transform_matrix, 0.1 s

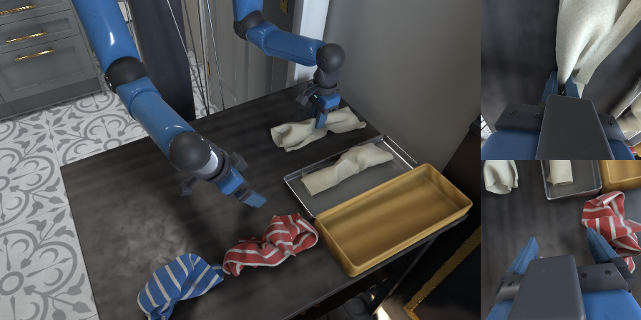R 584 -36 96, 0 57 -82, 100 0 0, 94. L 418 291 17, 0 0 -100, 100 0 0, 16. Base. Camera 1039 -289 790, -58 30 -76, 46 89 -1
right matrix: 0.000 1.000 -0.002 0.584 0.820 0.001 0.572 -0.036 0.572 -0.002 -0.820 0.096; gripper: 0.094
left matrix: 0.005 1.000 -0.003 0.418 1.000 -0.005 0.001 0.291 0.001 -0.003 -1.000 0.017; gripper: 0.016
base: 0.000 0.000 0.000

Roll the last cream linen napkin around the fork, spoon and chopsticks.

right matrix: 0.000 1.000 -0.002 0.584 0.820 0.001 0.572 -0.036 0.572 -0.002 -0.820 0.095
left matrix: 0.004 1.000 -0.005 0.418 1.000 -0.004 0.000 0.291 0.000 -0.005 -1.000 0.015; gripper: 0.011
